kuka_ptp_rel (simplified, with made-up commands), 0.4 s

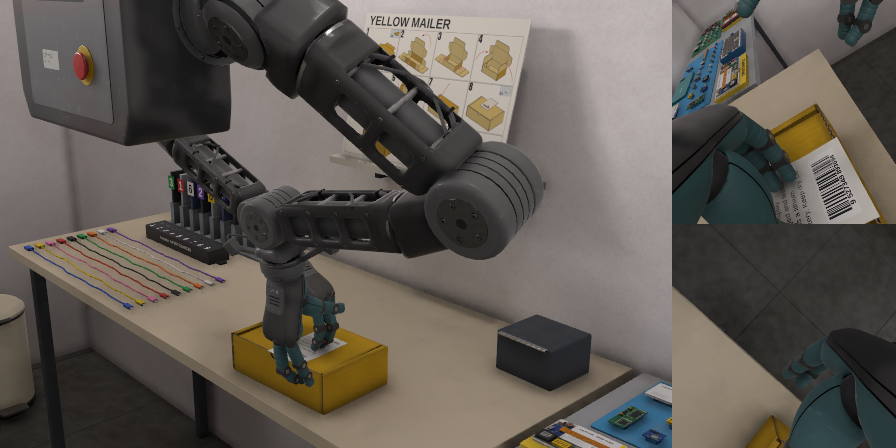R joints 32 52 -105 136 10 -80 -90, 199 -148 910, 73 12 -67, -67 -9 -74, 96, tips 15 -12 123, 24 106 124, 7 107 125, -10 40 66. L joints 46 36 -104 106 34 -31 11, 282 -7 845, 0 0 -100, -17 99 0, 36, tips 15 -21 125, 24 -72 125, 6 -73 126, -10 -40 66. Torso joints 524. Base. Camera -525 -1048 1440, 62 73 -29, 76 -65 -1

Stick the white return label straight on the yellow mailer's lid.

L: PTP_REL {A1 0.70, A2 -0.19, A3 -0.24, A4 -0.61, A5 1.21, A6 0.46, A7 -0.66}
L: GRIP(37.0)
